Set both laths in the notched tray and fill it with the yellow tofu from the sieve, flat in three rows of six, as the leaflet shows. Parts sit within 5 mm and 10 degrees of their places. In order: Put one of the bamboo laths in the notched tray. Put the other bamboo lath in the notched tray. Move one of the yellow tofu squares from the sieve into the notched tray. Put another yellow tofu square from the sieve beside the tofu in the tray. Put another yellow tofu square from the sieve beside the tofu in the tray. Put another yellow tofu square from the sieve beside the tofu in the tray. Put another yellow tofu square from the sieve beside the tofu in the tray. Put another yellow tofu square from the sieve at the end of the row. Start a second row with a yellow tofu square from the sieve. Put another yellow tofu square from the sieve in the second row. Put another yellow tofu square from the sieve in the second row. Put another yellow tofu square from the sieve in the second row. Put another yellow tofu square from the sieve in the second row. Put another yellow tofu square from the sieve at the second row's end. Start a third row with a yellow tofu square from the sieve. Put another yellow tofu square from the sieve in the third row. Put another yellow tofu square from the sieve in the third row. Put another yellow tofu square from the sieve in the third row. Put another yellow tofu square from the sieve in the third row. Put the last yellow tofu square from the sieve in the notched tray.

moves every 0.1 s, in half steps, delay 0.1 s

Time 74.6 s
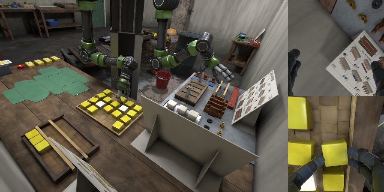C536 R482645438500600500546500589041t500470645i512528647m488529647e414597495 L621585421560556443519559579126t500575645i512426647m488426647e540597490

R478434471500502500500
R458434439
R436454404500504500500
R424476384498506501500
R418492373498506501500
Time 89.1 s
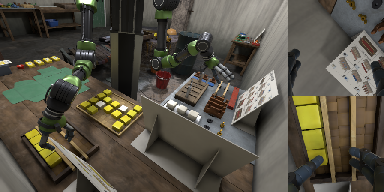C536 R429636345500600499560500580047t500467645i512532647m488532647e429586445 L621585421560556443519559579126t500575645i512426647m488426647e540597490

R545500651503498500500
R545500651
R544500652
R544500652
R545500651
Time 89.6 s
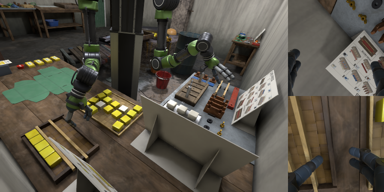C536 R437636373500600500559500581048t500467645i512532647m488532647e428596473 L621585421560556443519559579126t500575645i512426647m488426647e540597490

R545500651
R545500651
R545500651
R544500649
R541502646
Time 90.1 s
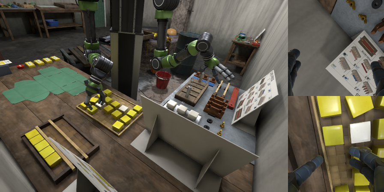C536 R448635408500600500559501581048t500467645i512532647m488532647e419598497 L621585421560556443519559579126t500575645i512426647m488426647e540597490

R535502630
R531502607
R521500574
R511500541
hold
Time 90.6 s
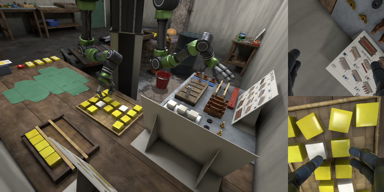C536 R456636434500600500559501581048t500467645i512532647m488532647e406595507 L621585421560556443519559579126t500575645i512426647m488426647e540597490

hold
R500500503
hold
R500504503
R503520503
R504536502
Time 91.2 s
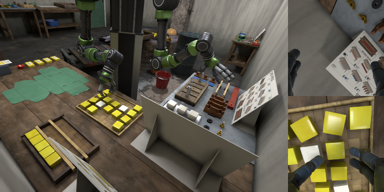C536 R457636435500600500559500581048t500467645i512532647m488532647e405595507 L621585421560556443519559579126t500575645i512426647m488426647e540597490

R504542502
R501538502
R500528503
R500520503
R501514504
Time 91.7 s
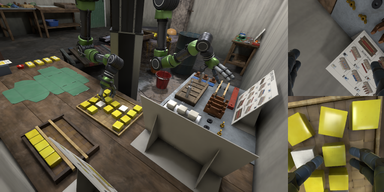C536 R457643435500600501559500581048t500467645i512532647m488532647e405594507 L621585421560556443519559579126t500575645i512426647m488426647e540597490

R501510504
hold
R500502503
hold
hold
Rt500505500i500494500m500495500
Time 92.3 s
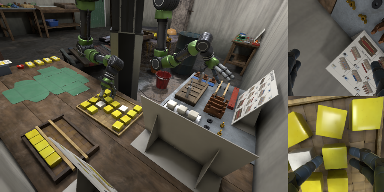C536 R458646436500600501559500581048t500467645i512532647m488532647e404594507 L621585421560556443519559579126t500575645i512426647m488426647e540597490

hold
Rt500505500i500494500m500495500
Rt500501500i500498500m500499500
Rt500505499i500496499m500497499
Rt500507498i500494498m500495498
R498484501
R498456501t500507498i500494498m500494499
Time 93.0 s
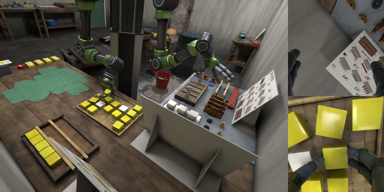C536 R458646436500600501559500581041t500470645i512528647m488529646e404594507 L621585421560556443519559579126t500575645i512426647m488426647e540597490

R493436480
R485432439
R477446396t500507499
R471466364
R468486349
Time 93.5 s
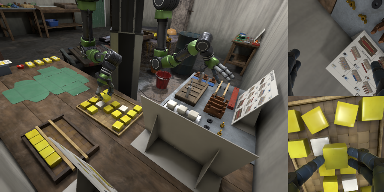C536 R455634425500600501559499581041t500470645i512528647m488528647e410596505 L621585421560556443519559579126t500575645i512426647m488426647e540597490

R465494340
R464498338497500500500
R463498340
R464498341
R465498340
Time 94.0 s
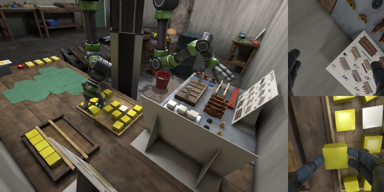C536 R448633391501600501559499581041t500470645i512528646m488528647e426598485 L621585421560556443519559579126t500575645i512426647m488426647e540597490

R465498340
R465498340
R465498340
R467498341
R465498343
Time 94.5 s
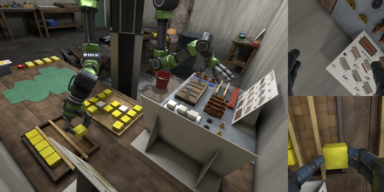C536 R441633356500600501559499581041t500470645i512528646m488528647e431591456 L621585421560556443519559579126t500575645i512426647m488426647e540597490

R468500346
R471502362
R476504386
R486504422
R493502458
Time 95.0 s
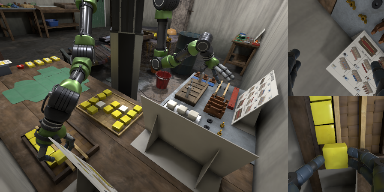C536 R434634326500600501559499581041t500470645i512528646m488528647e432573428 L621585421560556443519559579126t500575645i512426647m488426647e540597490

hold
R500498500
R500498503497500500500
hold
hold
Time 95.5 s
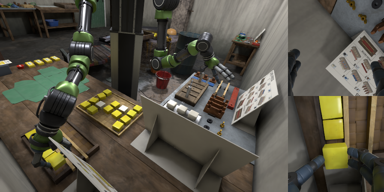C536 R433634323500600500559500581041t500470645i512528646m488528647e432568422 L621585421560556443519559579126t500575645i512426647m488426647e540597490

R498512501
R498524501500502500500
R498534501
R500538503
R500538503
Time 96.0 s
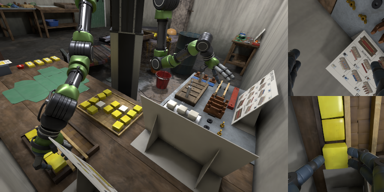C536 R433638323500600500560500580041t500470645i512528646m488528647e432567422 L621585421560556443519559579126t500575645i512426647m488426647e540597490

R497534503
R498526501
R497520503
hold
hold
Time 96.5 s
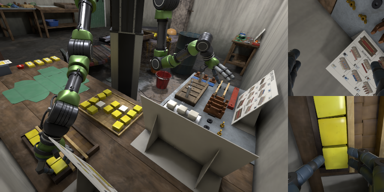C536 R433645323500600500560500580041t500470645i512528646m488528647e433565419 L621585421560556443519559579126t500575645i512426647m488426647e540597490

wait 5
R498498504
hold
hold
hold
Rt500504500i500497500m500497500
Rt500500499i500499500m500499500
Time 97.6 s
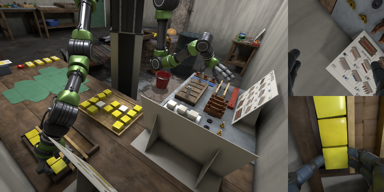C536 R433646323500600500560500580041t500470645i512528646m488528647e432565419 L621585421560556443519559579126t500575645i512426647m488426647e540597490

Rt500499500i500502500m500502500
Rt500498500i500503500m500503500
hold
hold
R501484504
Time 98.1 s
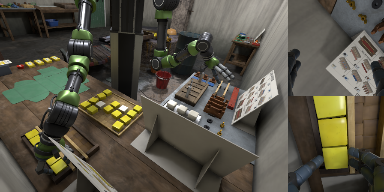C536 R433646323500600500560500580045t500468646i512530647m488530647e432565419 L621585421560556443519559579126t500575645i512426647m488426647e540597490

R501460507
R502446530m500501500
R503450568
R505464604501498502500
R508478633
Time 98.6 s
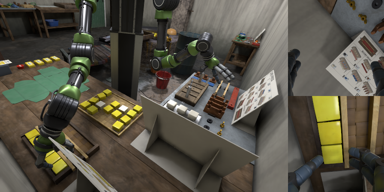C536 R434639327500600499560500580046t500468646i512531647m488531647e432572427 L621585421560556443519559579126t500575645i512426647m488426647e540597490

R509488648
R509496658
R509500661
R507500662502498499500
R507500662
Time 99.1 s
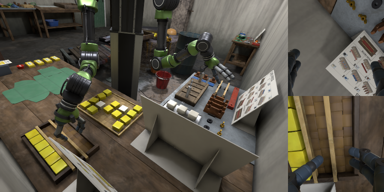C536 R436636357500600499559501581047t500468646i512531647m488532647e430591456 L621585421560556443519559579126t500575645i512426647m488426647e540597490

R509500661503498500500
R509500661
R508500657
R509500648
R506500627
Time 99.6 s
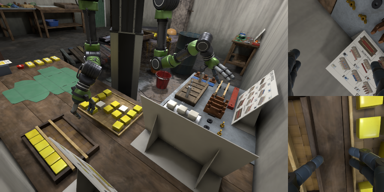C536 R438636390500600499558501581047t500468646i512531647m488532647e424598486 L621585421560556443519559579126t500575645i512426647m488426647e540597490

R504500597
R501500557
hold
R499500508
R500500503
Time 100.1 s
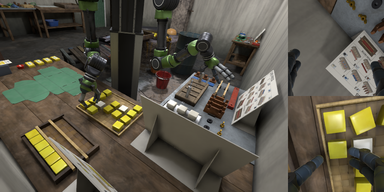C536 R439635409500600500558500581047t500468646i512531647m488532647e419597502 L621585421560556443519559579126t500575645i512426647m488426647e540597490

hold
Rt500499500i500501500
R500512503500498500500t500498500i500502500m500502500
R501530502
R501542502499498498500
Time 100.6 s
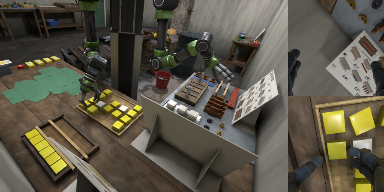C536 R439637409500600500558500582049t500467646i512532647m488532647e418597502 L621585421560556443519559579126t500575645i512426647m488426647e540597490

R500542500i500501500
R500532500
R499524498
R496516498
R495512497
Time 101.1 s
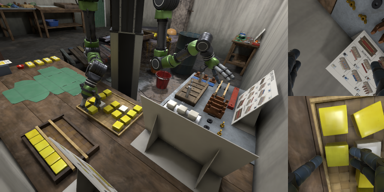C536 R439644409500600500557500582050t500466646i512533647m488533647e418597503 L621585421560556443519559579126t500575645i512426647m488426647e540597490

hold
hold
hold
R498500501t500501500i500499500m500499500
Rt500505500i500495500m500495500
hold
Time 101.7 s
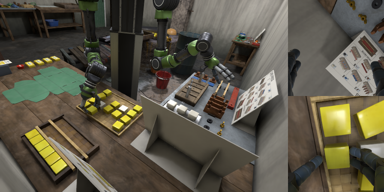C536 R439645408500600500557500582049t500466646i512533647m488533647e418597503 L621585421560556443519559579126t500575645i512426647m488426647e540597490

Rt500505500i500495500m500495500
Rt500501500i500495500m500495500
Rt500503499i500498499m500498499
Rt500507498i500496499m500496499
R498482501t500508498
R498454501i500495499m500495499
R481434484
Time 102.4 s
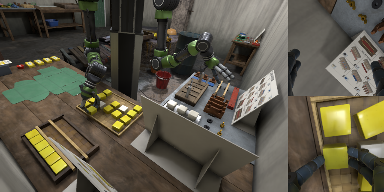C536 R439645408500600500557500582041t500470645i512529646m488529647e418597503 L621585421560556443519559579126t500575645i512426647m488426647e540597490

R451432458
R419448430502502499500
R395470408
R384486399501502502500
R379496396500502503500
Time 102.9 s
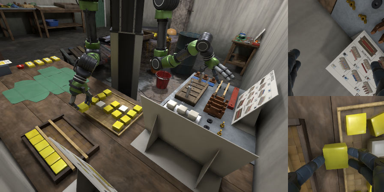C536 R428634398501600501558499582041t500471645i512529646m488529647e422598495 L621585421560556443519559579126t500575645i512426647m488426647e540597490

R379498396
R382502399498502501500
R393504410498502501500
R413506427
R443504452
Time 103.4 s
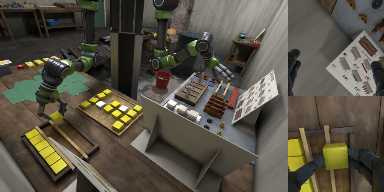C536 R403634376501600501559498581041t500471645i512529646m488529647e421596474 L621585421560556443519559579126t500575645i512426647m488426647e540597490

R471502475
R489500493
hold
hold
hold
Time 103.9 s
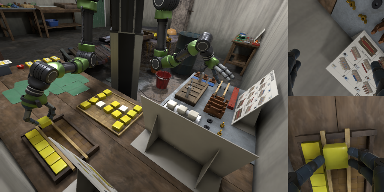C536 R395634370500600501559499581041t500471645i512529646m488529647e419595467 L621585421560556443519559579126t500575645i512426647m488426647e540597490

hold
hold
R501500502
R503500500
hold
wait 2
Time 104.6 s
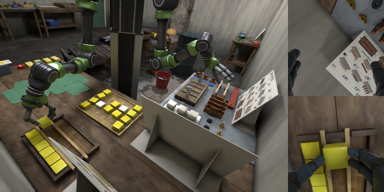C536 R396635370500600501559499581041t500471645i512529646m488529647e419595467 L621585421560556443519559579126t500575645i512426647m488426647e540597490

hold
R498510504
R500522506497502500500
R498534507
R498538504
R497536503
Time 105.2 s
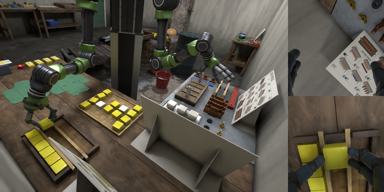C536 R396639370500600500560500580041t500471645i512529646m488529647e420595469 L621585421560556443519559579126t500575645i512426647m488426647e540597490

R497534503
R498526504
R500518503
R500510503
hold
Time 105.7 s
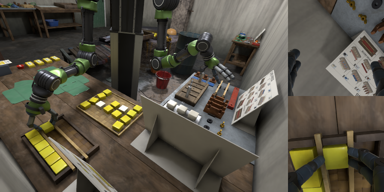C536 R395645370500600500560500580041t500471645i512529646m488529647e420595470 L621585421560556443519559579126t500575645i512426647m488426647e540597490

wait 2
Rt500505499i500496499m500496499
Rt500502500i500499500m500499500
Rt500499500i500501500m500501500
Rt500498500i500502500m500502500
Rt500498500i500502500m500502500
hold
R500494503
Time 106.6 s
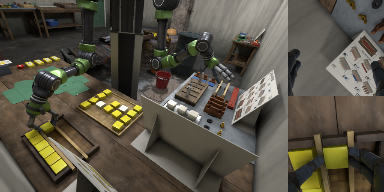C536 R395645370500600500560500580045t500469645i512531647m488531647e420595470 L621585421560556443519559579126t500575645i512426647m488426647e540597490

R503474503
R511452507
R545444522500498500500t500499500
R585454541
R616472556500496500500
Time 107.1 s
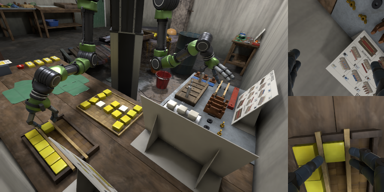C536 R398639371500600499560500580046t500468645i512531647m488532647e420596471 L621585421560556443519559579126t500575645i512426647m488426647e540597490

R633486563
R637494564502496499500
R638498563502496499500
R638500563502496499500
R638500566502496499500
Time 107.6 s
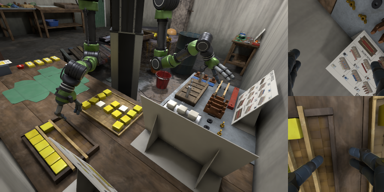C536 R425636384500600499558501582047t500468645i512531647m488532647e424597482 L621585421560556443519559579126t500575645i512426647m488426647e540597490

R638500566502496499500
R638500566502496499500
R640500565
R640498565502496499500
R640498565
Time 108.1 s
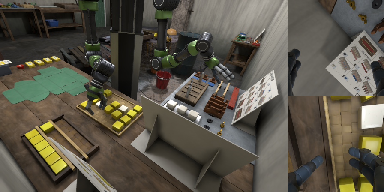C536 R452636396499600500556501583047t500468645i512531647m488532647e425598487 L621585421560556443519559579126t500575645i512426647m488426647e540597490

R640500565502496499500
R640500565
R640500565502496499500
R638498563
R631500561502496499500
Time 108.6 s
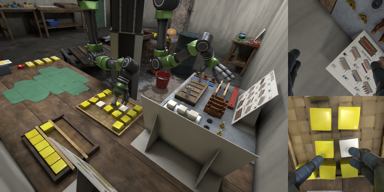C536 R484636411499600500554501584047t500468645i512531647m488532647e432597483 L621585421560556443519559579126t500575645i512426647m488426647e540597490

R611500552
R585500541
R551498525
R523498512500498497500
hold
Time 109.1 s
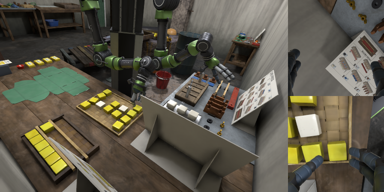C536 R507636421499600500552501585047t500468645i512531647m488532647e443595479 L621585421560556443519559579126t500575645i512426647m488426647e540597490

hold
R498500501502500499500
hold
hold
R497518500
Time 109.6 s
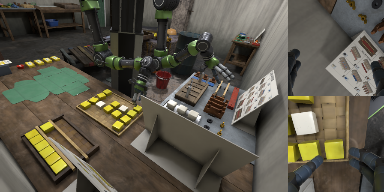C536 R508636421500600500552500586047t500468645i512531647m488532647e443595479 L621585421560556443519559579126t500575645i512426647m488426647e540597490

R496534498
R496542498
R497538500
R498528501
R500520503
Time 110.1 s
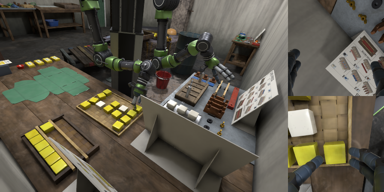C536 R507642420500600501552499586047t500468645i512531647m488532647e443595479 L621585421560556443519559579126t500575645i512426647m488426647e540597490

R501512504
R501508504
hold
hold
R498500501
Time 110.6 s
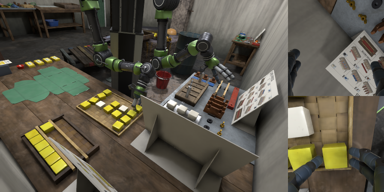C536 R508645421500600501552500586047t500467645i512531647m488532647e442595479 L621585421560556443519559579126t500575645i512426647m488426647e540597490

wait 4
R497498503
hold
hold
hold
Rt500504500i500496500m500496500
Rt500505500i500495500m500495500
Ri500495500m500495500
Rt500501500i500499500m500499500
Rt500504499i500497499m500497499
Rt500507499i500495499m500495499
R496494501
R496470501i500494499m500494499
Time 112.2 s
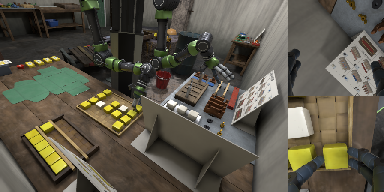C536 R508645421500600501552500586042t500470645i512529647m488529647e442595479 L621585421560556443519559579126t500575645i512426647m488426647e540597490

R490444498
R461430479500502500500t500507498
R421436457
R384458436500504500500
R364480427
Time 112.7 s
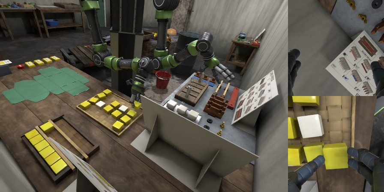C536 R502635418500600500552499585041t500471645i512529647m488529647e440596479 L621585421560556443519559579126t500575645i512426647m488426647e540597490

R356492421500504500500
R353498421498504501500
R353498421498504501500
R354500419498504501500
R354500419498504501500
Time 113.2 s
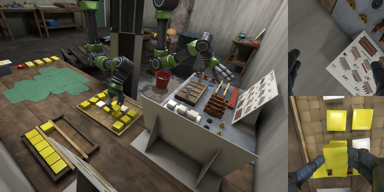C536 R473633401501600501554499584041t500471645i512529647m488529647e430597481 L621585421560556443519559579126t500575645i512426647m488426647e540597490

R354500419498504501500
R353500418
R353500418498504501500
R353500418
R354500419498504501500
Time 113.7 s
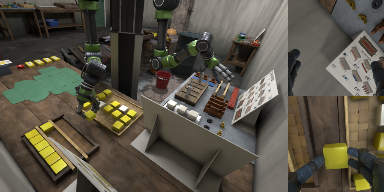C536 R442633384501600501557498582041t500471645i512529647m488529647e427597478 L621585421560556443519559579126t500575645i512426647m488426647e540597490

R356500421497504503500
R361502424496504501500
R380506434497504500500
R406506449
R444504469498502501500
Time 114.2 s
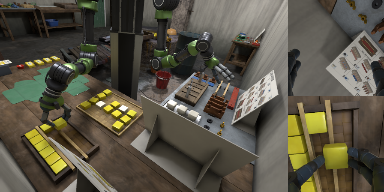C536 R412634367501600501559499581041t500471645i512529647m488529647e423595466 L621585421560556443519559579126t500575645i512426647m488426647e540597490

R474502485
hold
hold
hold
hold
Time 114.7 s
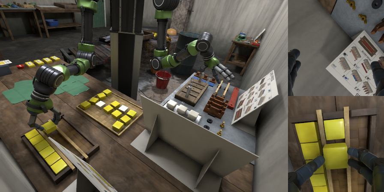C536 R405635363500600500560500580041t500471645i512529647m488529647e421593462 L621585421560556443519559579126t500575645i512426647m488426647e540597490

hold
hold
R501498502
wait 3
R500510503
R500522503
R498534504
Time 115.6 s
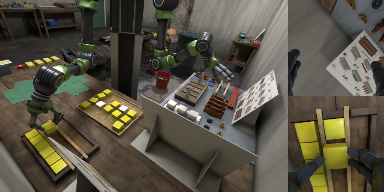C536 R405635363500600500560500580041t500471645i512529647m488529647e421593462 L621585421560556443519559579126t500575645i512426647m488426647e540597490

R498538504
R498538504
R498534504
R498526504
R497518503
